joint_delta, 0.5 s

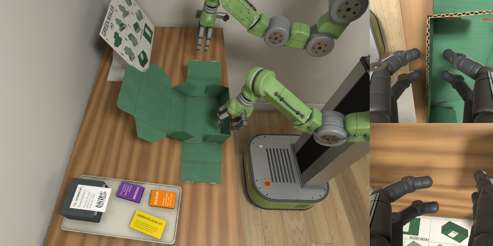R joints 14 6 74 44 109 153 9, 563 -347 133, 14 -14 -98, 3 99 -14, 59, tips 18 -6 131, 18 69 150, -18 73 148, -18 3 124. L joints -17 -31 76 79 122 139 -39, 468 96 59, 27 -1 -96, 96 -2 28, 32, tips 18 24 147, 18 -24 147, -18 -24 147, -18 24 146. Torso joints 613. Base. Camera 625 634 867, 1 -55 -83, -100 -2 0

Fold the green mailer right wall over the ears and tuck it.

R500500500500500500500515t500476512i500492501m500489502r500480512 L500500500500500500500501t500499499i500500500m500500499r500500500 B500500500
